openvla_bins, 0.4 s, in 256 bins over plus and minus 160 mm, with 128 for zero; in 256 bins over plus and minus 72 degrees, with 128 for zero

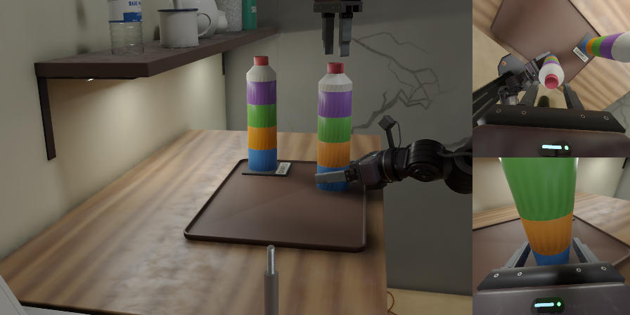R 209 32 1150, -76 13 63, 60 -24 77, 87. L 203 -220 1073, 3 96 28, -36 -25 90, 50. Base. Camera 393, -3 -96 -28

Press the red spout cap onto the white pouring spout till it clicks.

151 115 106 128 128 128 201 131 120 101 128 128 128 116 128 128 128
